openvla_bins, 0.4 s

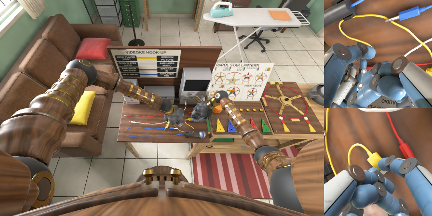R 240 74 1084, -48 51 71, 86 10 50, 0, tips 0 21 147, 12 2 179, 0 -24 105, -12 2 179. L 126 88 1010, 39 36 85, -86 47 20, 0, tips 0 -21 147, 20 0 179, 0 24 106, -19 0 179. Base. Head 0 60. Camera 1009, 0 -49 -87

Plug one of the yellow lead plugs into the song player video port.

129 126 124 122 100 153 0 128 128 128 128 128 128 128 128 128 128 128 128 155 132 127 124 133 134 0 128 128 126 128 128 128 128 128 128 128 128 128 128 128 128 128 128
